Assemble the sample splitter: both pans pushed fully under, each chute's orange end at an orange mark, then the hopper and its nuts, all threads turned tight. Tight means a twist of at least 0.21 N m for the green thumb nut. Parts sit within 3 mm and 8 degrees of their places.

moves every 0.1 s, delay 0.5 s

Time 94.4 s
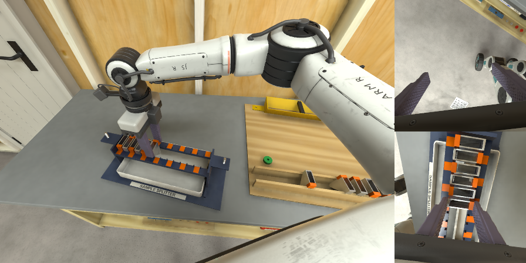C548 R469609331500600500526500597051e543531323 L387581229500600500583500555128e402510156 E483548

hold
hold
R502482500
R506465499500500500506
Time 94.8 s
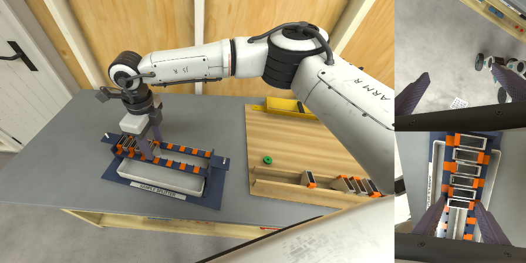C548 R469609331499600500526500597062e543532323 L387581229500600500583500555128e402510156 E483548

R518460497
R531465494500499499500
R544477493
R551489491499499500500e550490501
R553500491
R553506491499499499500
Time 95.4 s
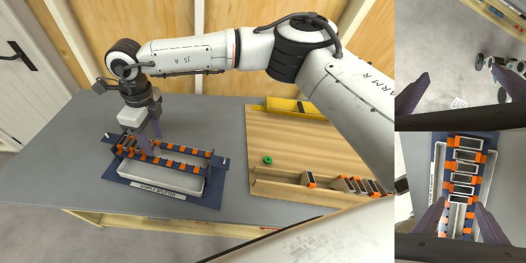C548 R471599330499600500526500597062e548525323 L387581229500600500583500555128e402510156 E483548

R553510491
R553511492500499499500
R554512491500498499500
R553512491
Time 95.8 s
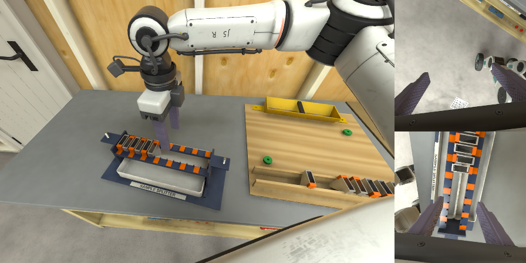C548 R490590327499600500524500597068e569521323 L387581229500600500583500555128e402510156 E483548

R553511491499499499500
R553511491e550509470
R552511491499499499500e547509466
R552511491500498499500e544510461
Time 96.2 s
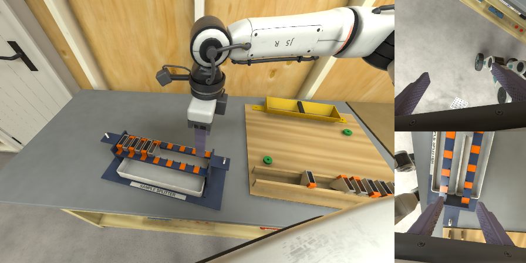C548 R517595322499600501522500597068e592524318 L387581229500600500583500555128e402510156 E483548

R553511491
R552510492
R552511491499499499500
R553511491
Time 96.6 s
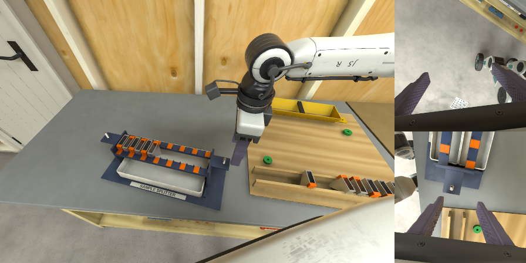C548 R537600319499600500521500598068e614529305 L387581229500600500583500555128e402510156 E483548

R553510492500499499500
R551511492
R547515492500499499500
R542520493
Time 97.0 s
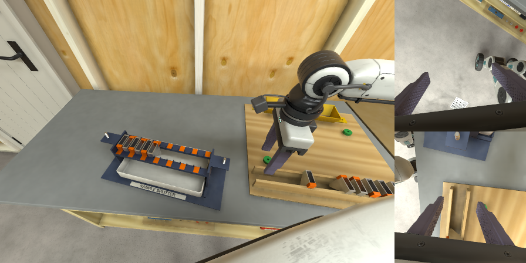C548 R563605314499600500519500598068e631536282 L387581229500600500583500555128e402510156 E483548

R527525496500499499500e502504476
R513527498e500503492
R504518500
R501506500500500500500
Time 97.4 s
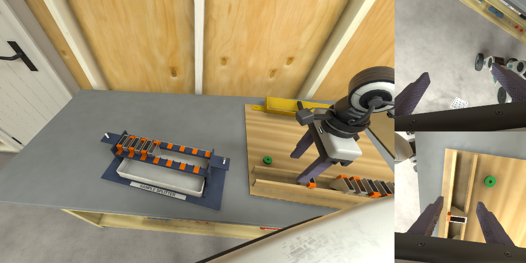C548 R583609311499600500518500598068e639541258 L387581229500600500583500555128e402510156 E483548

hold
hold
hold
hold
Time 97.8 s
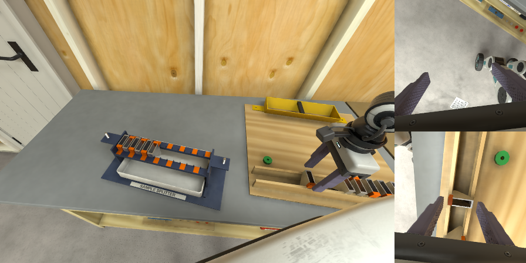C548 R593621309500600500516500599068e639542251 L387581229500600500583500555128e402510155 E483548

R499500500
R498500500500500500460
R499500500500500500460
R500500500500500500460
R500500500500500500460
R500500500500500500490
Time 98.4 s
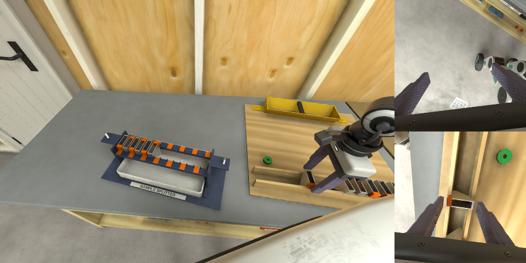C548 R593621309500600500516500599068e639542251 L387581229500600500583500555128e402510156 E483548

R500500500500500500490
R500497500500500500490
R500483500
R499466500
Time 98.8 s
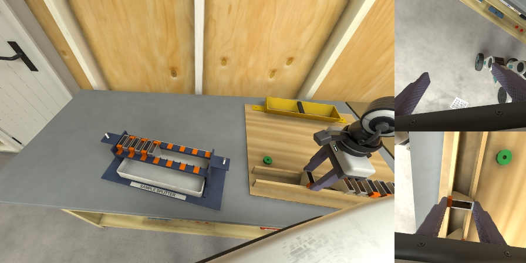C548 R593621309500600500516500599051e639542251 L387581229500600500583500555128e402510156 E483548

R496455501
R490452501
R480454503
R470459505499501500500
R460468507
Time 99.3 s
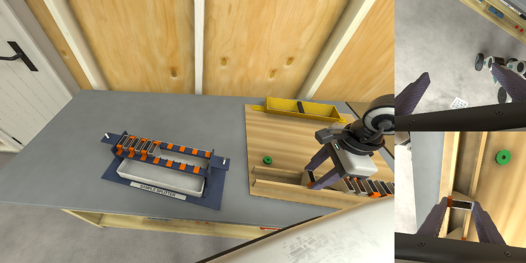C548 R593613309500600500516500599051e639542250 L387581229500600500583500555128e402510156 E483548

R454477508500501500500
R451484508500501500500
R449489508500501501500
R448494508500501501500e471480549
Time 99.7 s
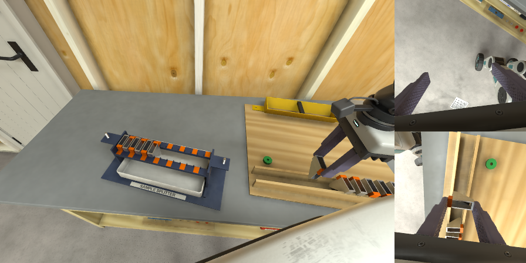C548 R586595310500600500517500599051e639540260 L387581229500600500583500555128e402510156 E483548

R448498508500502501500
R448499509
R448501508500501501500
R448501508
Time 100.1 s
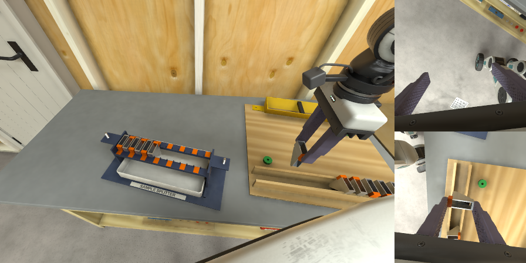C548 R566585314501600500518500598051e630533285 L387581229500600500583500555128e402510156 E483548

R447500509501501501500e454487531
R447500509
R448501509500501501500
R448501509500502501500
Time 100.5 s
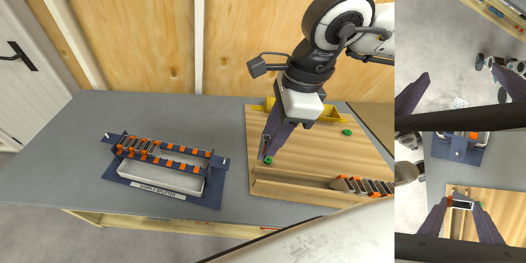C548 R540584318501600499521500598051e613525305 L387581229500600500583500555128e402510156 E483548

R448500509
R448500509501501501500
R448501509501501501500
R449502509501501501500e450497503
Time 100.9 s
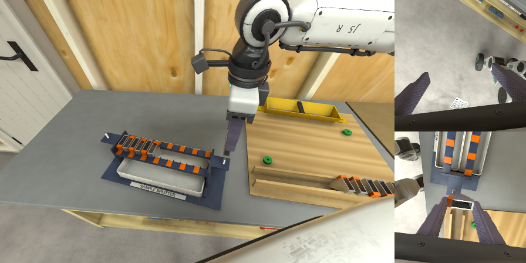C548 R520585321501600500522500598051e592521318 L387581229500600500583500555128e402510156 E483548

R451505509501501501500
R461513508501501501500
R474520506
R487514504
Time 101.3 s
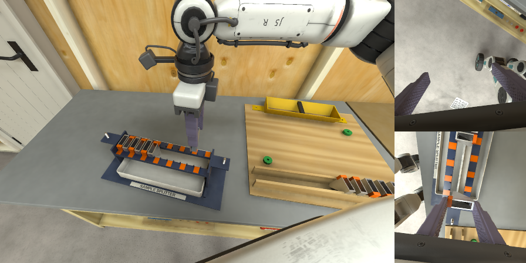C548 R497585325501600499524501597051e569520323 L387581229500600500583500555128e402510156 E483548

hold
hold
R501500500
R501502500
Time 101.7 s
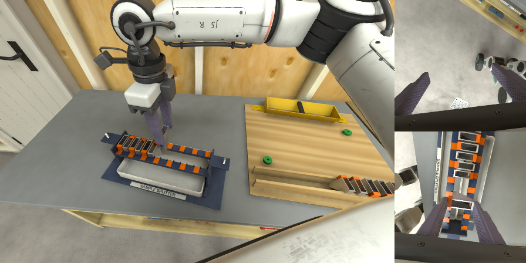C548 R478589328501600500526500597051e552522323 L387581229500600500583500555128e402510156 E483548

R500512500
R499524501
R497531501
R495532501
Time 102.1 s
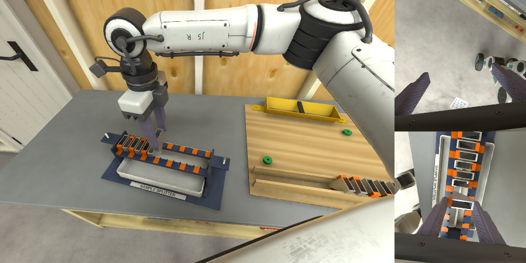C548 R476592329500600500526500597051e551523323 L387581229500600500583500555128e402510156 E483548

R496527501
R499519500500500500511
R500509500
hold
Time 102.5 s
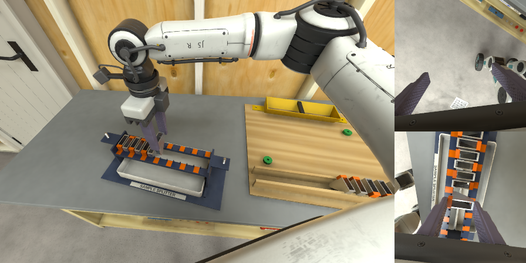C548 R475599329500600500526500597051e550527324 L387581229500600500583500555128e402510156 E483548

hold
hold
R500500500
hold
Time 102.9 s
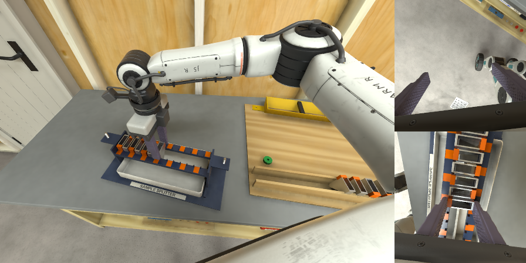C548 R474609329500600500526500597051e548532324 L387581229500600500583500555128e402510156 E483548

hold
R502484500
R507468499500500500506
R521465497500499500500
R536473494
R546485493
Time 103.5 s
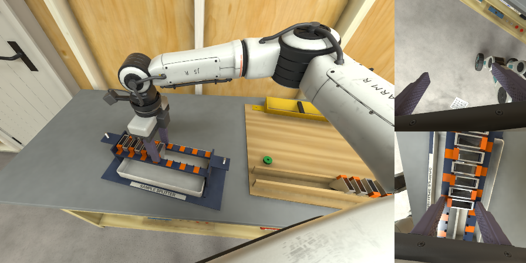C548 R474609329500600500526500597062e548532324 L387581229500600500583500555128e402510156 E483548

R550496492500499500500
R551503491e549499495
R552506491499499499500e549499491
R552507492
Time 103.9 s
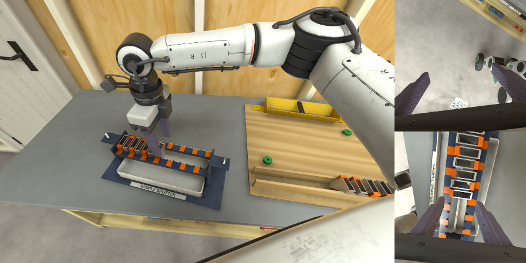C548 R481597328500600500525500597068e558525324 L387581229500600500583500555128e402510156 E483548

R551507492499499499500
R551508491
R552508491500499499500
R552507492
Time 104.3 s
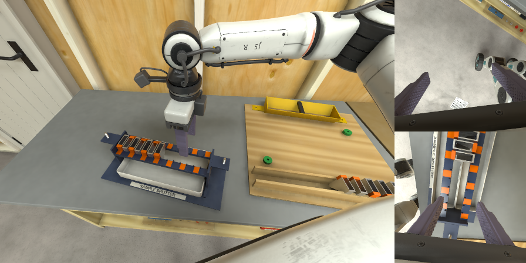C548 R502596324499600501524499597068e581524322 L387581229500600500583500555128e402510156 E483548

R551506492499499499500
R550506492499499499500
R551507492500499499500
R551507492500499499500
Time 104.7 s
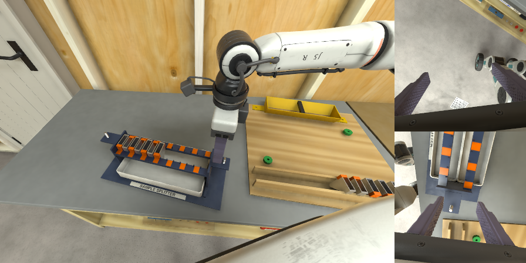C548 R528599320499600501522500597068e603527313 L387580229500600500583500555128e402510156 E483548

R551507491
R551507492500499500500
R551507492
R551506492500499499500
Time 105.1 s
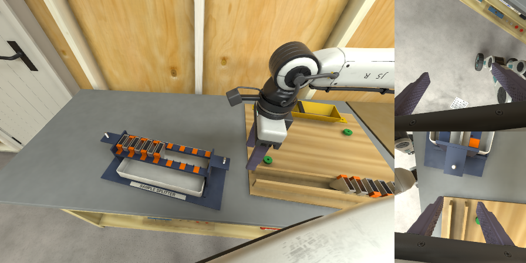C548 R550602316500600500521500598068e623533296 L387580229500600500583500555128e402510155 E483548

R551506492
R551507492500499499500e506510449
R551507492e502511453
R551507492500499499500e499508458
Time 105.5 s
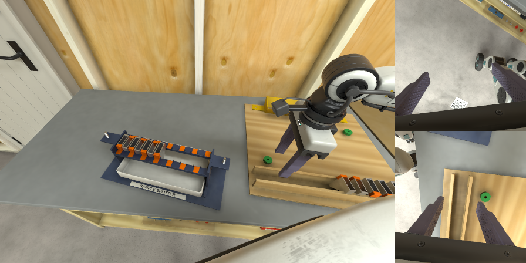C548 R573605313499600501520500598068e636538271 L387580229500600500583500555128e402510156 E483548

R550508492499499499500e498506463
R546511493e497504470
R540517494500499499500e496503479
R526523496
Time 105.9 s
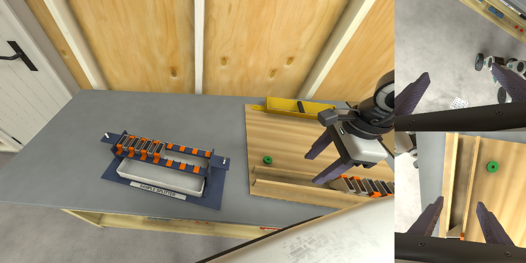C548 R595608309499600501518500598068e639543247 L387581229500600500583500555128e402510156 E483548

R512526498
R504517499
hold
hold
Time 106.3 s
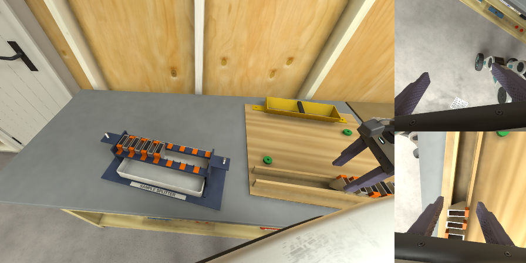C548 R614612306499600500517500598068e638545233 L387581229500600500583500555128e402510156 E483548

hold
hold
R499500500500497500500
R499500500500494500500
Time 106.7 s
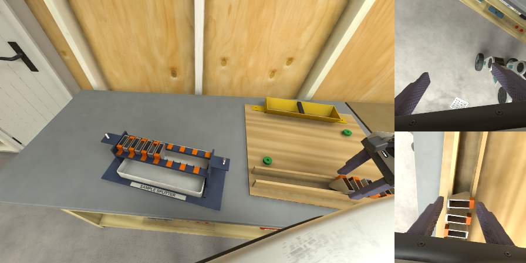C548 R619621305500600500517500599068e638545232 L387581229500600500583500555128e402510156 E483548

R500500501500493500500
R500500501500494500500
hold
R500500500500499500500
R500500500500500500460
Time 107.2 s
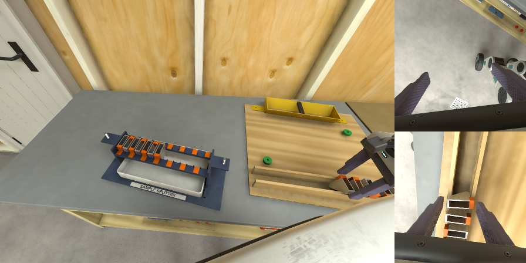C548 R619621305500600500514500599068e638545232 L387581229500600500583500555128e402510156 E483548

R500500500500500500460
R500500500500500500460
R500500500500500500460
R500500500500500500490
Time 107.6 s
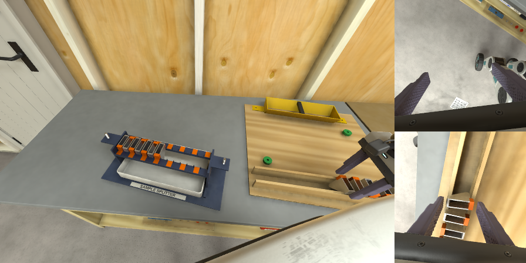C548 R619621305500600500507500600068e638544233 L387581229500600500583500555128e402510156 E483548

R500500500500500500490
R500497500500500500490
R500483500e499505499
R498468501
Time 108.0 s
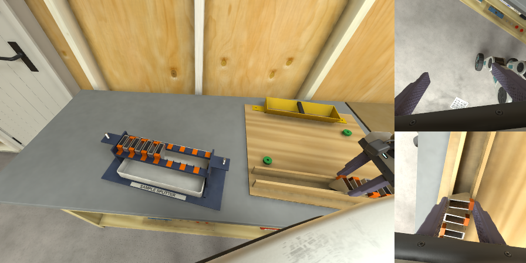C548 R619621305500600500507500600051e638544233 L387581229500600500583500555128e402510156 E483548

R486463504
R472465508500501500500
R461475512500502500500
R453485514e504497538
R450491513500502501500e501495544
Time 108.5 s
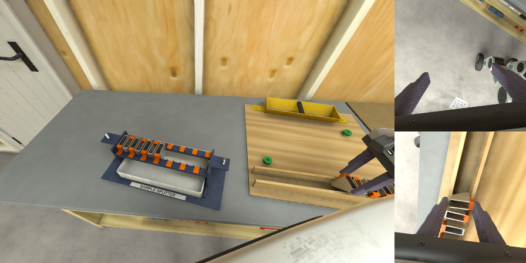C548 R618611305500600500507500600051e638545232 L387581229500600500583500555128e402510156 E483548

R450493512e498491546
R449494511500502501500e494491549
R449493511500502501500
R449493511500502501500
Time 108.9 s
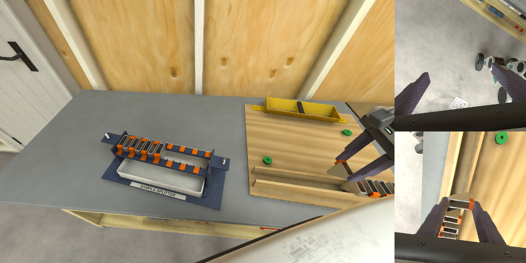C548 R603602310501600500509500600051e639543245 L387581229500600500583500555128e402510156 E483548

R448493510500502501500
R448493508500503501500
R449493508
R449493507500502500500e466486548
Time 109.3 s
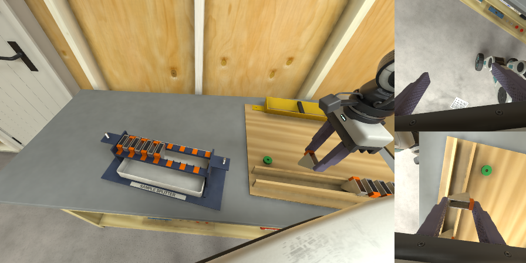C548 R577598316501600500512500599051e637539267 L387581229500600500583500555128e402510156 E483548

R448493507500502500500e462485545
R448493506500502501500e458487540
R448493506501502501500e457489535
R448492505501502501500e454489531
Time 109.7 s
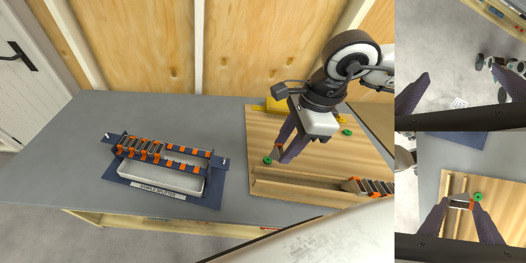C548 R557596319500600500515500599051e627533291 L387581229500600500583500555128e402510156 E483548

R448492505500502501500e452490527
R448493505500502501500
R448494505500502501500
R448493505501502501500
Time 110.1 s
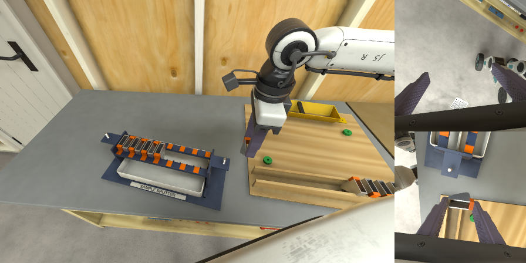C548 R534593322501600500518500598051e608527309 L387581229500600500583500555128e402510156 E483548

R448493505501502501500
R448495505501502501500
R450498504500502501500
R460507504
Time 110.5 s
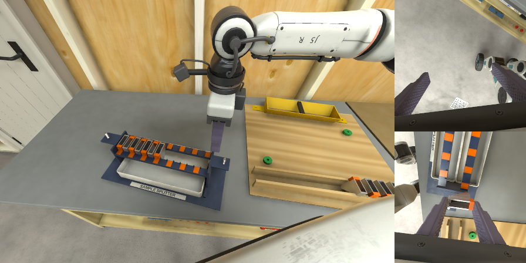C548 R511590324501600499522501598051e586524320 L387581229500600500583500555128e402510156 E483548

R473516504501501500500
R487513502
hold
hold
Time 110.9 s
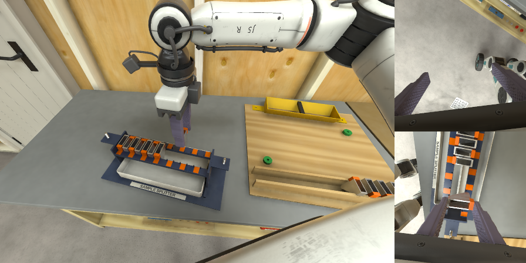C548 R486588326500600499525501597051e563522324 L387581229500600500583500555128e402510156 E483548

hold
R500500501
hold
R500506500
